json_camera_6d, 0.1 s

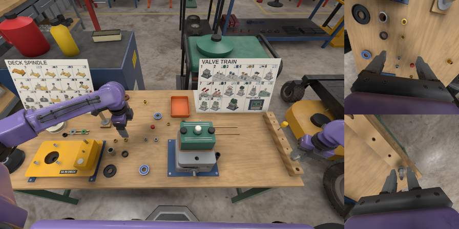R 550 182 659, 0 60 80, 87 40 -30, 29. L -206 55 687, 0 60 80, -1 -80 60, 80. Base. Camera 715, 0 -60 -80
{"right": {"position": [0.550, 0.182, 0.659], "rotation": [0.495, -0.695, 0.522, 0.869, 0.397, -0.296], "gripper": 0.029}, "left": {"position": [-0.206, 0.055, 0.687], "rotation": [-1.000, 0.005, -0.003, -0.006, -0.800, 0.600], "gripper": 0.080}, "base": [0.000, 0.000, 0.000]}

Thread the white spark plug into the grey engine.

{"right": {"position": [0.550, 0.182, 0.660], "rotation": [0.487, -0.703, 0.518, 0.873, 0.393, -0.288], "gripper": 0.000}, "left": {"position": [-0.206, 0.055, 0.687], "rotation": [-1.000, 0.004, -0.004, -0.006, -0.800, 0.599], "gripper": 0.080}, "base": [0.000, 0.000, 0.000]}
